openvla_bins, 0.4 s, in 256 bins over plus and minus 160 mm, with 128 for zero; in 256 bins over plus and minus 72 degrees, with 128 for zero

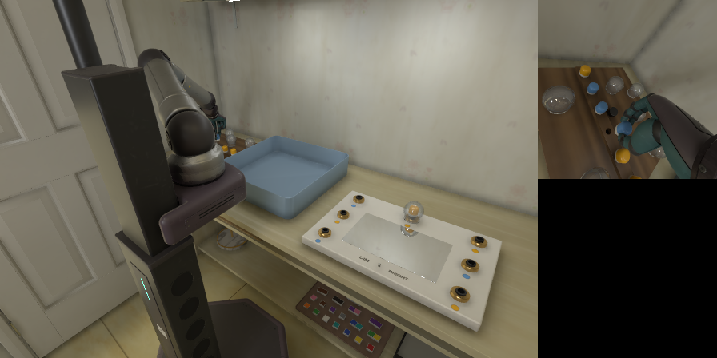R -261 -215 1433, 6 87 49, 9 -50 86, 18, tips 15 30 124, 24 63 126, 6 64 125, -10 41 57, -22 41 52. Base. Camera 606, -5 -87 -49

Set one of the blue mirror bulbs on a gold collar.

178 125 73 127 112 119 7 128 128 128 128 128 128 128 128 128 127 129 127 128 128 128 128 128 128
